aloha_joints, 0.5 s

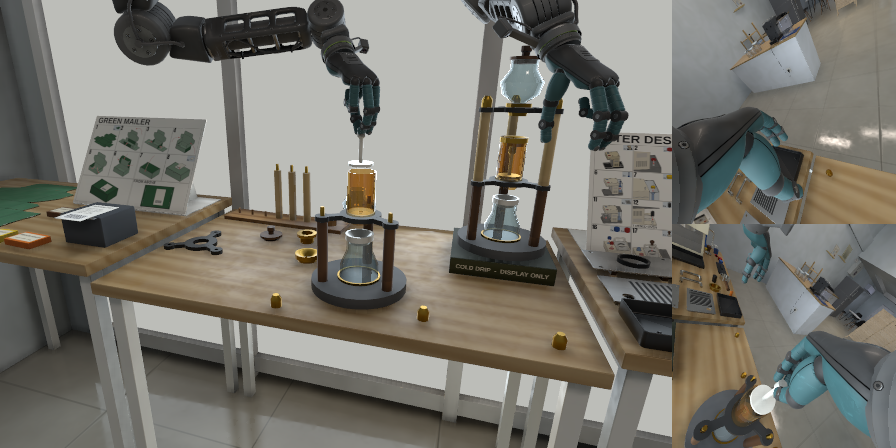R joints -28 -1 -67 108 117 77 -117, 174 118 1073, 7 0 -100, 100 0 7, 7, tips 15 33 124, 24 54 125, 6 57 126, -10 42 56. L joints -5 59 -25 115 23 -51 46, 449 327 1073, 0 -1 -100, -100 1 0, 69, tips 15 -5 125, 24 -89 126, 6 -89 125, -10 -40 66. Torso joints 660. Base. Camera 859 -290 1146, -84 44 -32, 46 89 1
[-0.095, 1.026, -0.431, 2.008, 0.396, -0.882, 0.798, 0.72, 0.015, -0.005, 0.125, 0.024, -0.089, 0.126, 0.006, -0.089, 0.125, -0.010, -0.040, 0.066, -0.494, -0.026, -1.176, 1.894, 2.045, 1.347, -2.046, 0.07, 0.015, 0.033, 0.124, 0.024, 0.054, 0.125, 0.006, 0.057, 0.126, -0.010, 0.042, 0.056, 0.660, 0.000, 0.000, 0.000]

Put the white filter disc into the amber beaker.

[-0.095, 1.026, -0.430, 2.009, 0.396, -0.882, 0.798, 0.72, 0.015, -0.005, 0.125, 0.024, -0.090, 0.126, 0.006, -0.089, 0.125, -0.010, -0.040, 0.066, -0.490, -0.027, -1.182, 1.860, 2.022, 1.338, -2.016, 0.00, 0.016, 0.047, 0.120, 0.022, 0.047, 0.123, 0.005, 0.049, 0.121, -0.010, 0.041, 0.057, 0.660, 0.000, 0.000, 0.000]
